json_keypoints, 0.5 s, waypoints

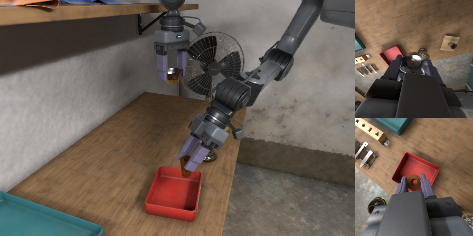R 414 232 115, 46 37 -81, 62 -78 0, 35. L 498 59 296, 0 0 -100, -54 -84 0, 63. Base. Camera 334 710 488, 20 -87 -45, -97 -23 1
{"right": {"points": [358.7, 188.3, 212.1, 397.2, 254.0, 115.3, 431.6, 210.5, 115.4]}, "left": {"points": [498.1, 58.7, 415.6, 475.1, 23.8, 295.6, 520.4, 93.6, 295.5]}, "base": [0.0, 0.0, 0.000]}

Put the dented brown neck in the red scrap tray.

{"right": {"points": [362.0, 191.7, 205.4, 412.4, 243.6, 109.1, 424.8, 227.8, 109.2]}, "left": {"points": [498.2, 58.9, 415.6, 477.9, 28.0, 295.7, 517.8, 89.5, 295.5]}}
